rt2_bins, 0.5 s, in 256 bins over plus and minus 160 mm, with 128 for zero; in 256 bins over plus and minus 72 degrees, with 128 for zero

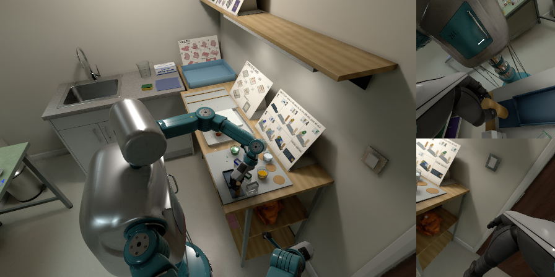R 494 -293 1027, 0 28 -96, 100 2 0, 71, tips 15 -12 123, 16 105 124, 6 43 74. L 430 61 989, 0 0 -100, 90 43 0, 19, tips 16 -28 124, 21 -63 125, 3 -61 125. Base. Camera 183 -503 1832, 16 73 -66, 96 -26 -6

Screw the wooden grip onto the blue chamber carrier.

0 128 128 128 128 128 128 67 128 128 128 128 128 128 128 128 128 128 129 131 128 128 128 192 127 153 137 129 111 134 127 117 132 128 128 128
